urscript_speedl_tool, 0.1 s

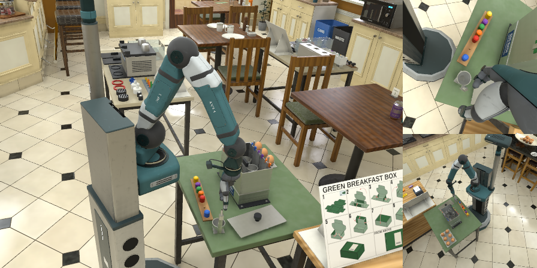R 127 866 962, -2 80 -60, 2 60 80, 49, tips 15 34 124, 23 76 96, 4 120 123. Base. Camera 1033, 2 51 86, 100 -5 0

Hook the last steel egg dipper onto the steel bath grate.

speedl(in_tool([0.002, 0.000, 0.009, 0.00, -0.03, -0.01]), a=5)
rq_move(125)
set_thumb([0.000, 0.000, 0.000])
set_index([0.000, 0.000, 0.000])
set_middle([0.000, 0.000, 0.000])
set_base([0.000, 0.000, 0.00])
